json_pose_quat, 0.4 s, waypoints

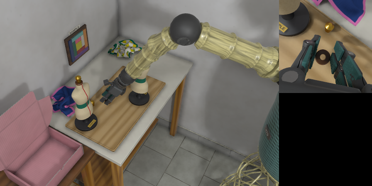R 901 -399 83, 56 -7 -83, -12 -99 0, 34. Base. Camera 695 712 1276, 1 -70 -72, -100 -3 1
{"arm": {"position": [0.901, -0.399, 0.083], "rotation": [0.017, 0.954, -0.060, 0.294], "gripper": 0.034}, "base": [0.000, 0.000, 0.000]}

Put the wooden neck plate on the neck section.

{"arm": {"position": [0.860, -0.416, 0.221], "rotation": [0.016, 0.954, -0.059, 0.293], "gripper": 0.017}}
